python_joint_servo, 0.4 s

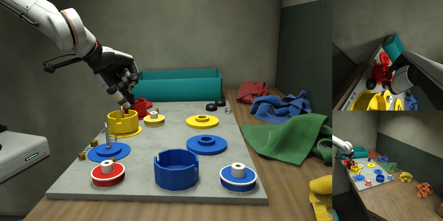R joints -17 -5 129 45 57 -151, 458 281 873, 38 19 -90, -28 96 8, 3, tips 21 49 177, 23 84 178, 9 63 95, -14 59 84, -31 57 76. Torso joints 355. Base. Camera 898 -397 1095, -40 87 -30, 92 40 -5
arm.servo_j([-0.299, -0.092, 2.246, 0.792, 0.989, -2.630])
arm.gripper.move(0.003)
arm.move_thumb(0.021, 0.049, 0.177)
arm.move_index(0.023, 0.084, 0.178)
arm.move_middle(0.009, 0.063, 0.095)
arm.move_ring(-0.014, 0.059, 0.084)
arm.move_little(-0.031, 0.057, 0.076)
torso.move(0.355)
base.move(0.000, 0.000, 0.000)

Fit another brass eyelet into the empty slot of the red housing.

arm.servo_j([-0.298, -0.101, 2.236, 0.774, 1.002, -2.613])
arm.gripper.move(0.006)
arm.move_thumb(0.021, 0.047, 0.176)
arm.move_index(0.022, 0.086, 0.178)
arm.move_middle(0.009, 0.063, 0.100)
arm.move_ring(-0.014, 0.059, 0.089)
arm.move_little(-0.031, 0.057, 0.080)
